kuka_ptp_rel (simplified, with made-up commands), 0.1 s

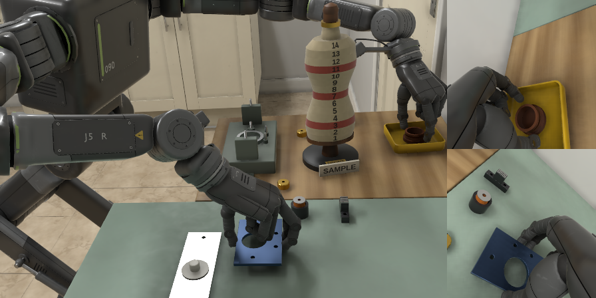R joints 108 70 -115 117 57 -44 48, 498 -284 26, 1 1 -100, 97 25 1, 65, tips 14 6 124, 23 86 126, 7 86 125, -10 43 56, -22 42 51. L joints 92 23 -88 50 99 -49 -23, 707 127 29, 0 0 -100, -71 71 0, 33, tips 15 -14 125, 16 -80 126, 7 -44 67, -10 -42 58, -22 -41 53. Torso joints 183. Base. Camera 712 -841 518, -37 80 -48, 92 37 -10

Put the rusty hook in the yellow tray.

R: GRIP(50.3)
L: PTP_REL {A1 0.08, A2 -0.06, A3 0.02, A4 -0.07, A5 0.02, A6 -0.09, A7 0.01}
L: GRIP(34.1)
L: SET_middle({middle_x 0.0, middle_y 0.4, middle_z 1.8})
